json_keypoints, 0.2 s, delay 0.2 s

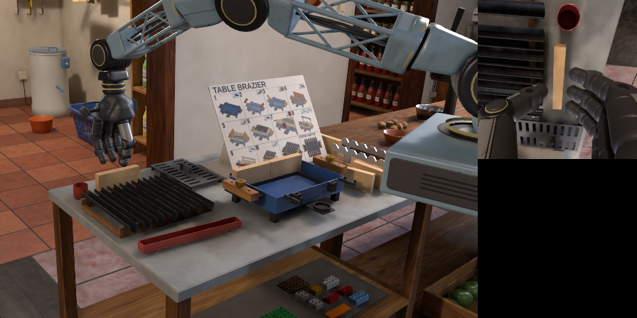R 939 100 99, -6 1 -100, 96 -26 -6, 29, tips 0 -27 176, 30 26 178, 0 25 178, -30 26 178. Base. Camera -73 1109 599, 49 -80 -33, -84 -54 5
{"arm": {"points": [946.8, 98.3, 219.2, 915.8, 105.8, 100.9, 963.0, 93.2, 97.9], "thumb": [0.0, -27.2, 175.8], "index": [30.3, 25.7, 177.9], "middle": [0.0, 25.1, 177.6], "ring": [-30.3, 25.5, 178.1]}, "base": [0.0, 0.0, 0.000]}

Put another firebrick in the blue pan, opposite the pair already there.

{"arm": {"points": [946.2, 98.1, 213.2, 915.8, 106.1, 94.8, 963.4, 93.4, 92.0], "thumb": [0.0, -27.0, 175.4], "index": [30.3, 25.0, 178.2], "middle": [0.0, 25.2, 177.6], "ring": [-30.3, 25.0, 177.9]}}
